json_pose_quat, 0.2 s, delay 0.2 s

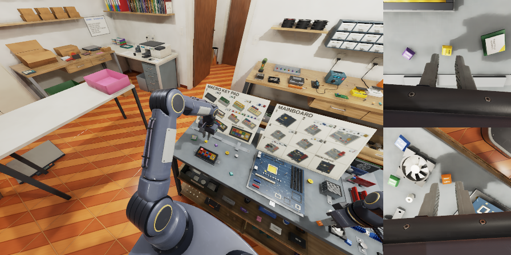R 399 -397 56, 0 0 -100, -59 81 0, 24. L 559 231 54, 0 0 -100, 9 100 0, 24. Base. Camera 43 40 695, 60 35 -72, 50 -86 0
{"right": {"position": [0.399, -0.397, 0.056], "rotation": [0.001, 0.312, -0.950, 0.000], "gripper": 0.024}, "left": {"position": [0.559, 0.231, 0.054], "rotation": [0.000, 0.047, 0.999, 0.002], "gripper": 0.024}, "base": [0.000, 0.000, 0.000]}

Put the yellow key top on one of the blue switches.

{"left": {"position": [0.559, 0.231, 0.021]}}
